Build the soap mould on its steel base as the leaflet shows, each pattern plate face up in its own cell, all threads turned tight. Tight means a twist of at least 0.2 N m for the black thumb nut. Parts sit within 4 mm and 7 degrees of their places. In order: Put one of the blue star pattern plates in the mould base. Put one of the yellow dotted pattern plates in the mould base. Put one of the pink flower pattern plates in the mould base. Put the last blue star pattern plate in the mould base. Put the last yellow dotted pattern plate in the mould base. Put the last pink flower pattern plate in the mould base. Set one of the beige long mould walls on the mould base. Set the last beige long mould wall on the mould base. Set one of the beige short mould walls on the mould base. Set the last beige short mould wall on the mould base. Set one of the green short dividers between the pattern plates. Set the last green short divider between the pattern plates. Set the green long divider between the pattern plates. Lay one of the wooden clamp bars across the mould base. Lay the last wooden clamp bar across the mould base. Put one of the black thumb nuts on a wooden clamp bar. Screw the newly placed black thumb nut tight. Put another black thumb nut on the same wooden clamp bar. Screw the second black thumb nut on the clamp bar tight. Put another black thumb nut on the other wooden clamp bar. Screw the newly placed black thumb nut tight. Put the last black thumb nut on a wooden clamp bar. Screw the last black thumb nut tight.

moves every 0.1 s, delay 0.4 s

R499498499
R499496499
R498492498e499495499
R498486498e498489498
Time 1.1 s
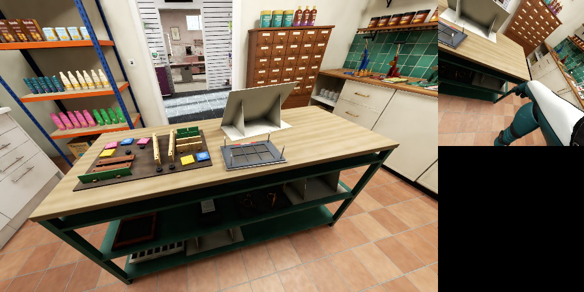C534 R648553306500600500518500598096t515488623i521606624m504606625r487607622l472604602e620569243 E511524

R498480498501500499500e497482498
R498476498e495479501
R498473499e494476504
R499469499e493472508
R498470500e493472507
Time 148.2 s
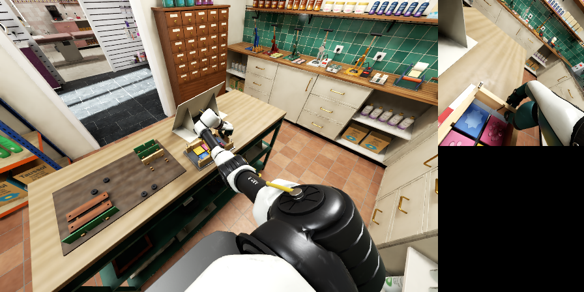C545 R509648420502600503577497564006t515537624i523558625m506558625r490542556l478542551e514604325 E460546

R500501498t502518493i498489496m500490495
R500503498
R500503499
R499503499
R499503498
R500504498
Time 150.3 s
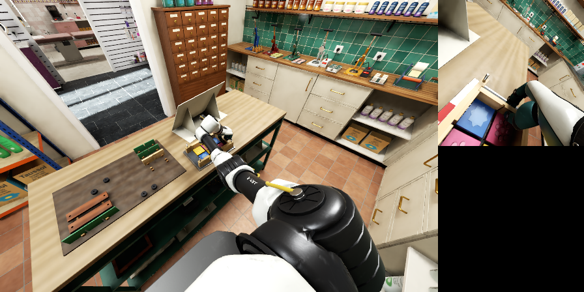C545 R509657420501600503577497564006t515537624i523558625m507558625r490542556l478542551e513604325 E460546

Rt501505499i500497499m500498499
Rt500499500i500501500m500501500
Rt500497500i500503500m500503500
Rt500495500i500505500m500505500
Rt500492500i500507500m500507500r500500503l501498502
Ri500505500m500505500r500499504l500499502
Rt500496500r500498507l501498505
R500495498t500499500r500500504l500500504
R500483498r500500503l500499502
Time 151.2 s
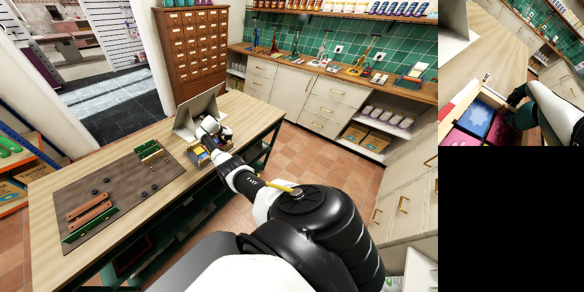C545 R509657420501600503577497564015t515533624i523562625m507563625r490542556l478542551e513604325 E460546

R499470498500499500500r500500502l500500502
R493459494500493500500r500500502
R484459488500485500500r500500502
R473472480500476500500l500500502
R464487475499468500500r500499501
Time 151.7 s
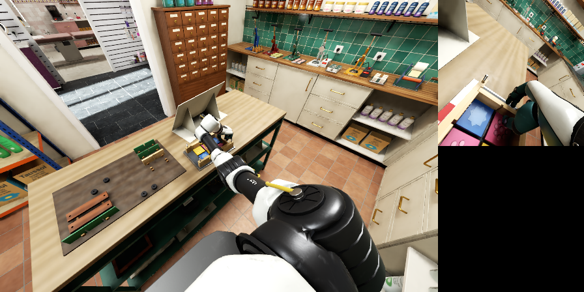C545 R509654420501600503577497564023t515528624i523566625m507566625r490541563l478540556e514605324 E460546

R460498472499465500500r500499501
R459498472499464500500l501499501
R460498472499464500500
R461498473499464500500
R460499472499464501500
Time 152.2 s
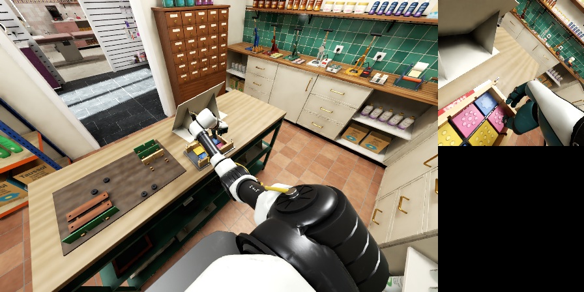C545 R497641412501600503550497587023t515528624i523566625m507566625r490541566l478540559e517612319 E460546

R460499472499465501500
R462498474499466500500
R465498477500469500500
R473498482500477500500
R482499486500484500500
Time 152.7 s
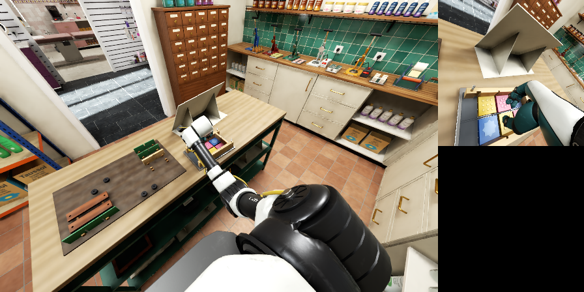C545 R476641398500600501485499599023t515528624i523566625m507566625r490540566l479539560e516620307 E460546

R491498492499491500500
R497498496
hold
hold
B501500501
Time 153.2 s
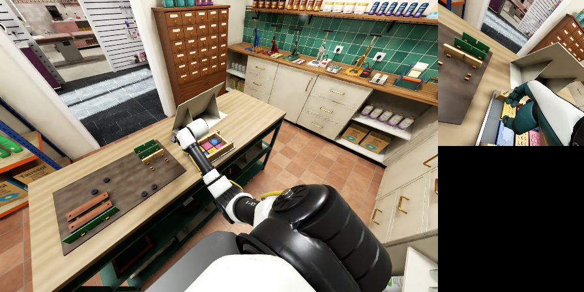C545 R464641390500600501451500587023t515528624i523566625m507566625r490540566l479539560e513621304 E460546

B506500509
B516499523
B527499539
R496501503500500500500 B536499552
B540500557
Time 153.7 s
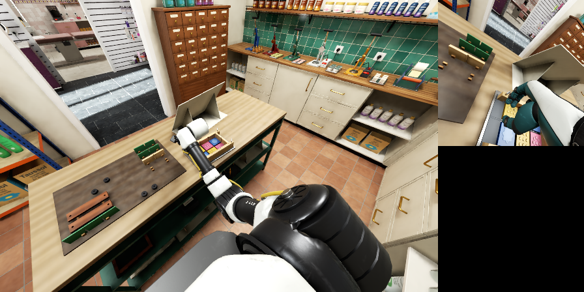C545 R464641390500600500450500586023t515528624i523566625m507566625r490540566l479539560e513621304 E460546

R497500501 B540500556
B534500549
B524500536
B513500519
hold
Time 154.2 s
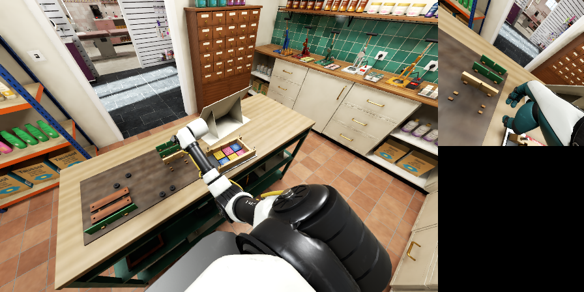C545 R463641390500600500450500586023t515528624i523566625m507566625r490540566l479539560e515620302 E460546

hold
hold
hold
hold
hold
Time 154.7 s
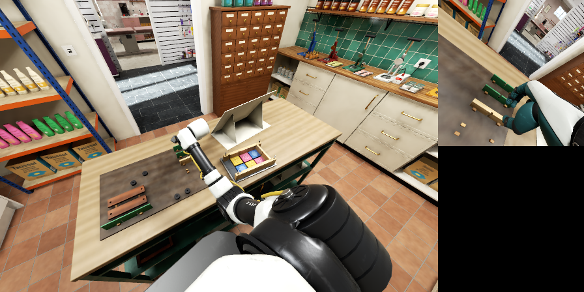C545 R465641389500600500450500586023t515528624i523566625m507566625r490540566l479539560e514621303 E460546

hold
hold
hold
hold
R500511499
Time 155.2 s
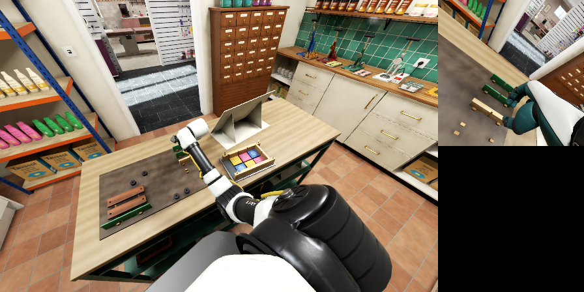C545 R464641390500600500450500586023t515528624i523566625m507566625r490540566l479539560e513621304 E460546

R500522498
R500527497500501500500
R500521498
R500512499
hold
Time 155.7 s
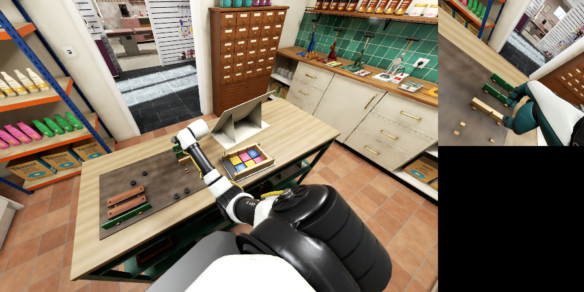C545 R464644390500600500450500586023t515528624i523566625m507566625r490540566l479539560e513621304 E460546

hold
hold
hold
R500506498500500499500
R500515499
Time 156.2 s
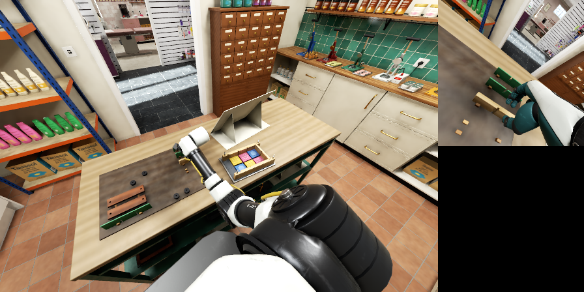C545 R464652390500600500451500587023t515528624i523566625m507566625r490540566l479539560e514623301 E460546

R500519499
R500515499
R499508499
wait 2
Rt500505500i500495500m500496500
hold
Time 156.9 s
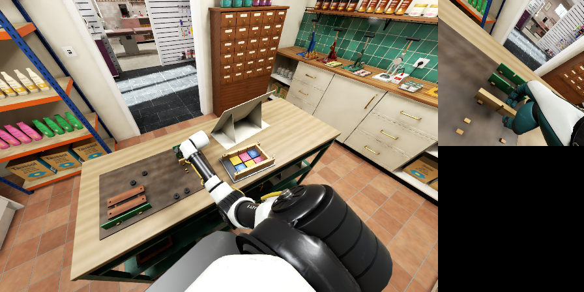C545 R464658390501600500450501587023t515528624i523566625m507566625r490540566l479539560e515623300 E460546

Rt500505500i500495500m500495500
Rt500504500i500494500m500495500
Rt500504500i500495500m500495500
Rt500504500i500494500m500495500
Rt500500499i500499500m500495500
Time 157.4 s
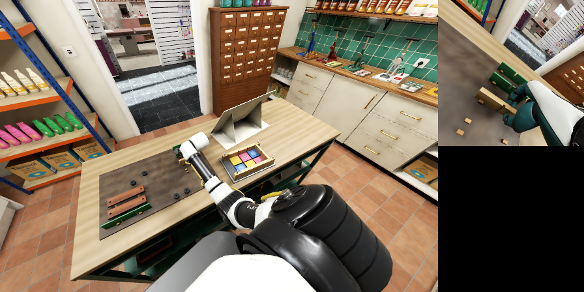C545 R464659390500600500451500587014t515532624i523561626m507562625r490540566l479539560e514623300 E460546

Rt500504499i500497499m499499500
Rt501513496i499494497m499496497r500500498l500501498
Rt502520493i498490496m499493496r500500497l501500497
Rt502521492i498490496m499492495r500500497l501500497
Ri498489496r500500497l501500497
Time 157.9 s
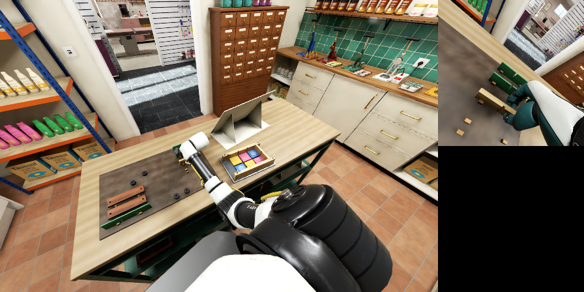C545 R464659390500600500451500587009t515533625i524557626m507557626r490540566l479539560e514623300 E460546

Rt502519493m500491496r500500497
Rr500500497l500500498
Rr500500497l500500498
hold
R500498498m499492496r500501497l500501498
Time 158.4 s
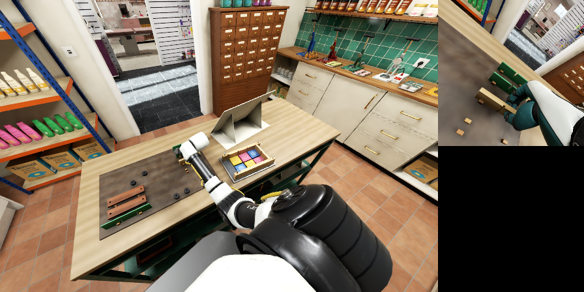C545 R464659390500600500451500587006t515536624i524557626m506557625r490540562l479539556e514623300 E460546

hold
R500493498
R500484498r500501499l500501499
R500471499
R500459499
R503452498500497500500r499501499l500501499
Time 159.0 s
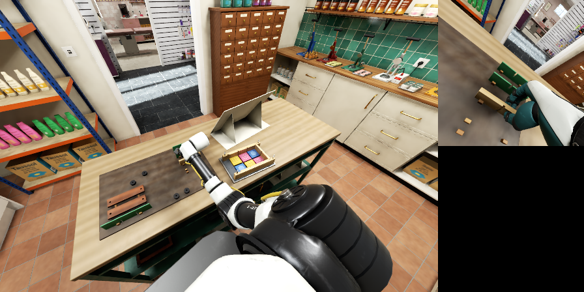C545 R464659390500600500451500587006t515536624i524557626m507557625r490541558l479540553e514623300 E460546

R510451497500492500500
R521461496500484500500
R532478493500475500500
R540493491499469500500
R544497490499466500500
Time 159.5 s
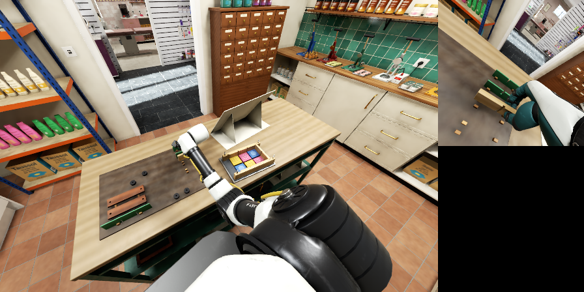C545 R464645390500600500450500586006t515536624i524556625m507557625r490542557l478541551e514622303 E460546

R544498490499466500500
R542498489499466500500
R542498489499466501500
R542498490499466501500
R543499491499466501500
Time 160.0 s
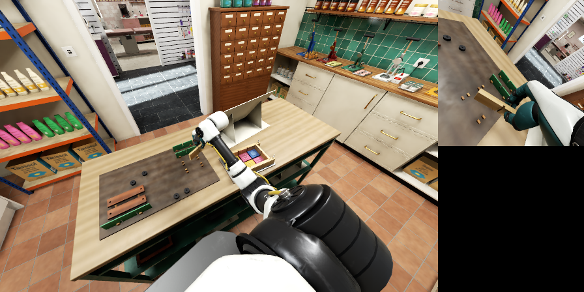C545 R481635386501600500416501554006t515536624i524556625m507557625r490542556l478542551e546616314 E460546

R543498491500466501500
R542498491500468500500
R538498492499470500500
R531499493499476500500
R523498495499482501500
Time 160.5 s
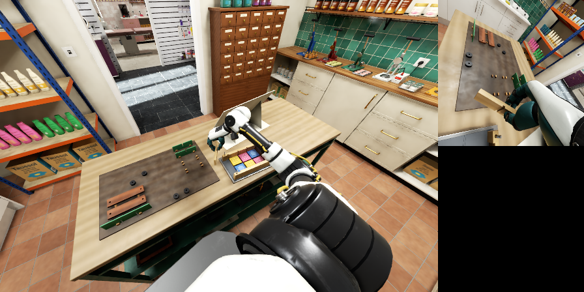C545 R500635382501600500400501505006t515536624i524556625m507557625r490542556l478542551e569601320 E460546

R514499496499489500500t503519493i497489496r500501500
R506498498
R501499499
hold
hold
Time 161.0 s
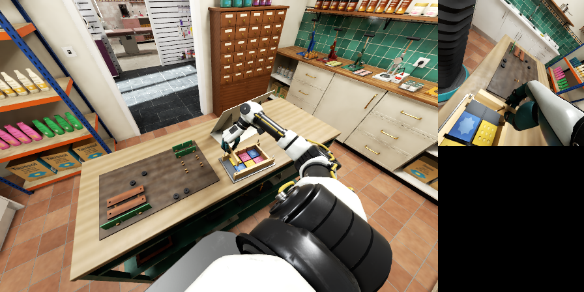C545 R517635379500600500408500461006t515536624i524556625m507557625r490542556l478542551e577589323 E460546

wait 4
R499499499
hold
hold
R499498499
hold
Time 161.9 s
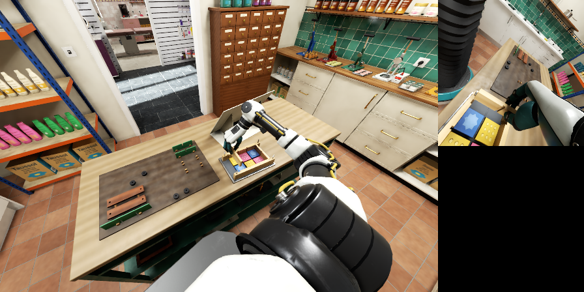C545 R518635379500600500410500457006t515536624i524556626m507557625r490543556l478542551e576590323 E460546

R499504499
R499514499501501499500
R499521499501502499500
R499521499500502499500
R500515498500502499500
hold
R500500499
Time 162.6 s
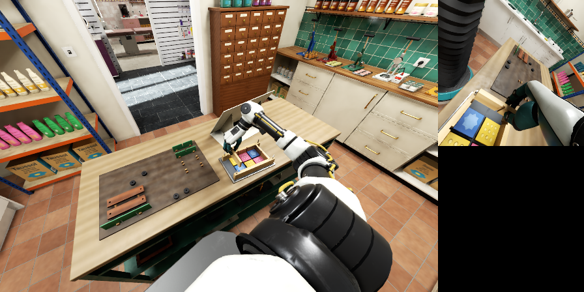C545 R518638379501600500410501457006t515536624i524556626m507557625r490543556l478542551e575591323 E460546

hold
hold
hold
R499499499
R499500499499500500500
